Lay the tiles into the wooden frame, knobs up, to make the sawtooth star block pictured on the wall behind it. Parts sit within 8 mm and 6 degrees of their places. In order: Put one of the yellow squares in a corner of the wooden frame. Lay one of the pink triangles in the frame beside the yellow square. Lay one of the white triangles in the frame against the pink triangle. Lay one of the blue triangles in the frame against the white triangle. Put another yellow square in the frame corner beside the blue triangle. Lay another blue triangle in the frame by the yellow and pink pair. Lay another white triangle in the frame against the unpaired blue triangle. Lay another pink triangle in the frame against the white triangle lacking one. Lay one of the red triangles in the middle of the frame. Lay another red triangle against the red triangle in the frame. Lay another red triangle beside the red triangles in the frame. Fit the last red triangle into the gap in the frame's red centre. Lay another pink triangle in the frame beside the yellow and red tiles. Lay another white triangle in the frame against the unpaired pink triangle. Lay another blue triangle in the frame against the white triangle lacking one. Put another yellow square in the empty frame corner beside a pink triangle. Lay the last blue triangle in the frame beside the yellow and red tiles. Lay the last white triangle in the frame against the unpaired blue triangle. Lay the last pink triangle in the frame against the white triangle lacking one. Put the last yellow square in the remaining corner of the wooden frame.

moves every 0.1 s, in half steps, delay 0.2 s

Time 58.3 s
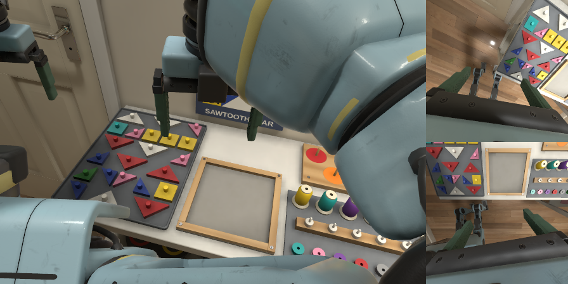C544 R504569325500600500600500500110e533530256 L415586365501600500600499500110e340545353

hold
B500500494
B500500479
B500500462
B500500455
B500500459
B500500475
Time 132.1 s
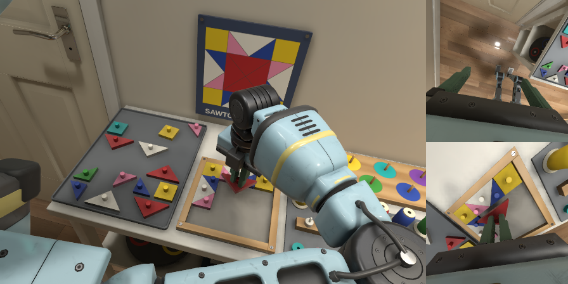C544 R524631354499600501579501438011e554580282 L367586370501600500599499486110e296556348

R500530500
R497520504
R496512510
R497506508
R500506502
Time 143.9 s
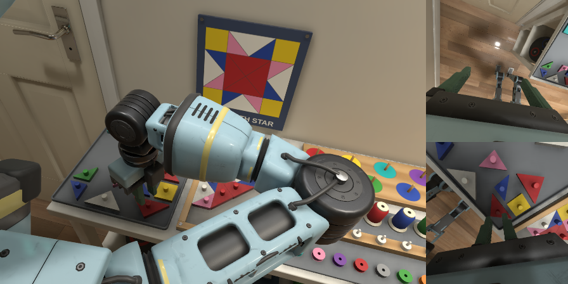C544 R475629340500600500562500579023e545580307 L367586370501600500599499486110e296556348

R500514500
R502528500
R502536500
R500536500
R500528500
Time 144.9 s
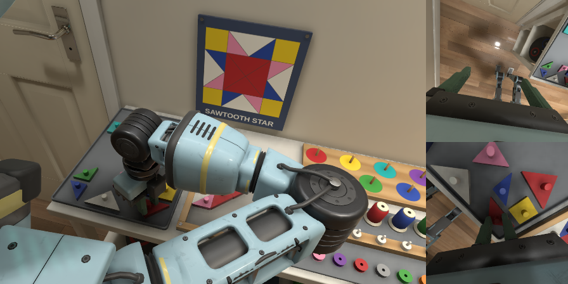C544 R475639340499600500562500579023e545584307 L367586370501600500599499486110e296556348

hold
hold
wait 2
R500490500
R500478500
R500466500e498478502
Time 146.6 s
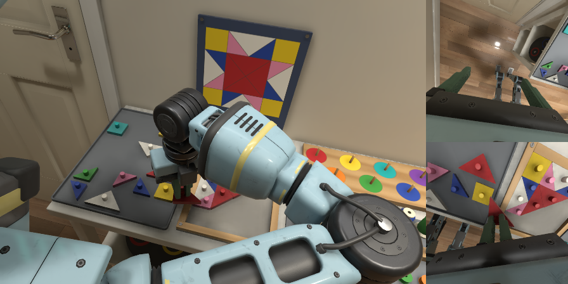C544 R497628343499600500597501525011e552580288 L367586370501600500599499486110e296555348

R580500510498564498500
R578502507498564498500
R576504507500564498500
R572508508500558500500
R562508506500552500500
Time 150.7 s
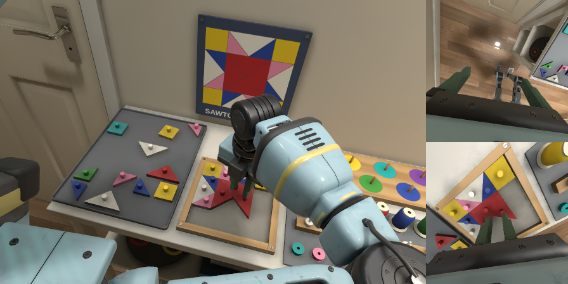C544 R521631350500600501582500443023e554581280 L367586370501600500599499486110e296555348

R400488540500480500500e477500585
R400492540500478500500e468498592
R402496538500480500500e465500587
R411504535500482500500
R422506531502484502500
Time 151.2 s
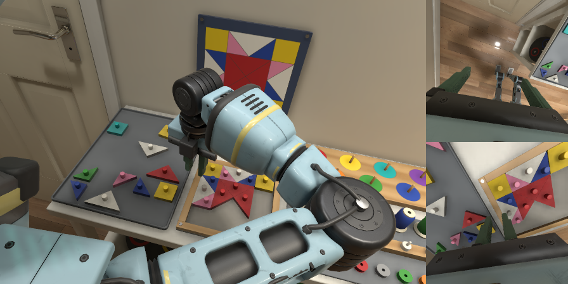C544 R494627360500600500592500460023e546582304 L367586370501600500599499486110e296555348

R444510521502488502500
R465512512500492500500
R485510506
hold
hold
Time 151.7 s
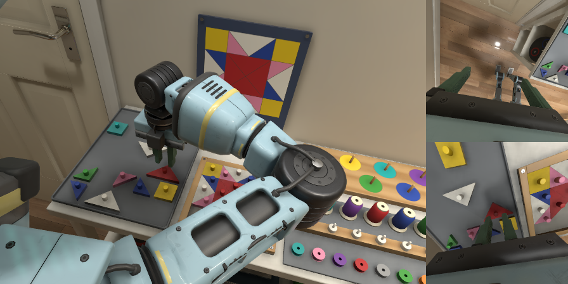C544 R480630366500600500595500469023e539584316 L367586370501600500599499486110e296555348

hold
hold
R498512500
R498526498
R498532498
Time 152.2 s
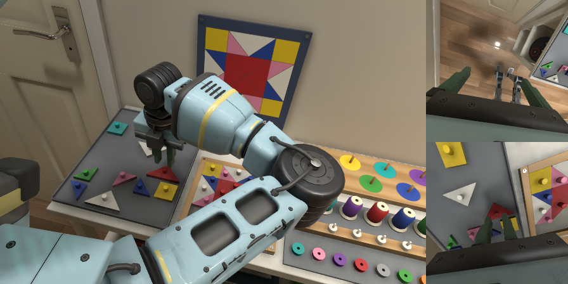C544 R480631366500600500595500469023e539584316 L367586370501600500599499486110e296555348

R500532498
R500526498
R500516500
hold
hold
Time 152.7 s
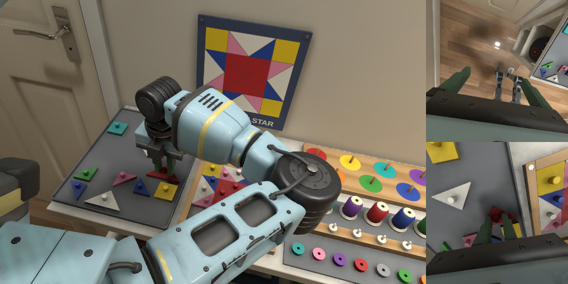C544 R480638365500600500595500469023e540587315 L367586370501600500599499486110e296555348

R500500500500500500477
hold
hold
hold
hold
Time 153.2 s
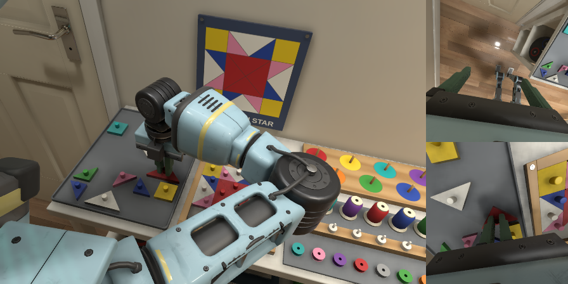C544 R480638365500600500595500469011e539587315 L367586370501600500599499486110e296555348

hold
R500490500
R500478500
R500466500e502478500
R502460498
R511468494
R525480484
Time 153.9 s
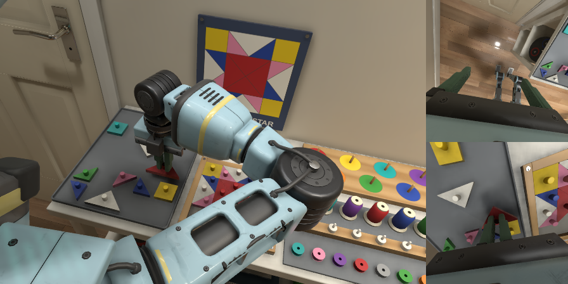C544 R481632365500600500595500469011e540584315 L367586370501600500599499486110e296555348

R550486468
R573488456
R584492449
R584496449
R582500449
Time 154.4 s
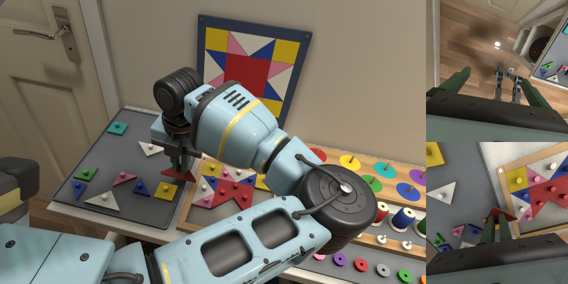C544 R495628356500600501595500469011e548582300 L367586370501600500599499486110e296555348

R579502451
R575506454
R566508458
R547510472
R529512483
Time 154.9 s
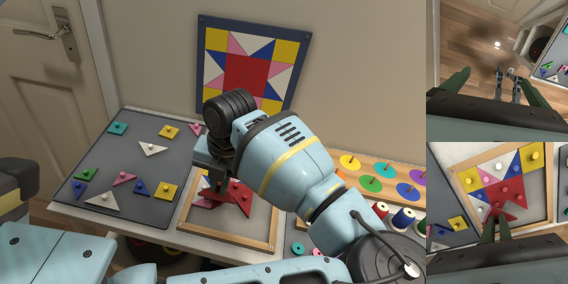C544 R516629343500600500595501469011e554581276 L367586370501600500599499486110e296555348

R514508492
hold
hold
R500512500500498500500
R502524498
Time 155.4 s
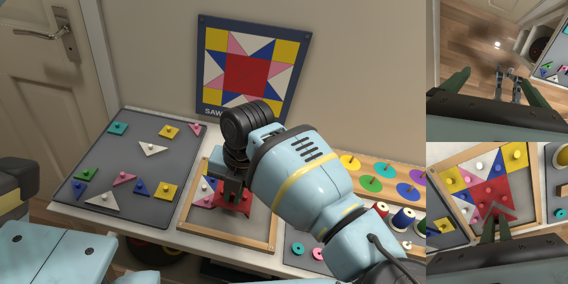C544 R520630341500600500595500469011e555580272 L367586370501600500599499486110e296555348

R502530498
R502528500
R501520504
R501512508
R501508506
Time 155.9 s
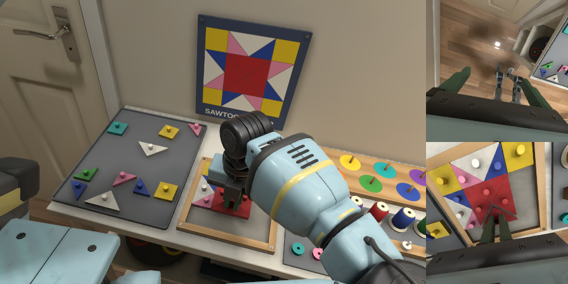C544 R520637341500600500595500470011e555582272 L367586370501600500599499486110e296555348

hold
R500502500
hold
hold
R500502500502500500512
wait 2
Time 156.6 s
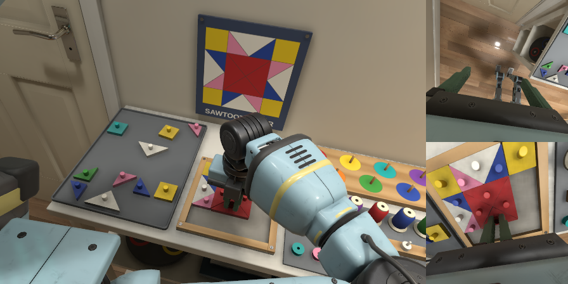C544 R520638342499600500595501470013e555582272 L367586370501600500599499486110e296555348

hold
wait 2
R500484500
R498468502
R487468504500498500500
R470478509
